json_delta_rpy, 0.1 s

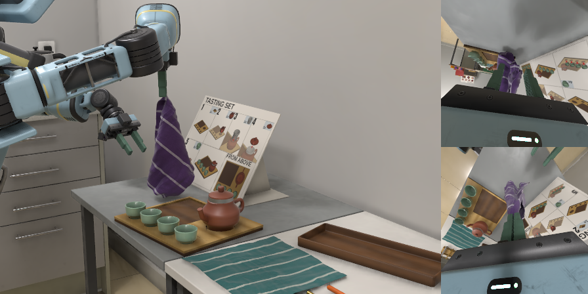R 555 -34 309, 1 -1 -100, 55 84 0, 2. L 531 115 115, 16 -78 -61, 98 21 0, 42. Base. Camera -211 -1598 579, 51 83 -24, 85 -52 0

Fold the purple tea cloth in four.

{"right": {"position": {"x": 0.1, "y": 0.1, "z": -6.7}, "rotation": {"roll": -0.2, "pitch": 0.0, "yaw": 3.5}, "grip": 0.03}, "left": {"position": {"x": -0.1, "y": -0.1, "z": -0.4}}}
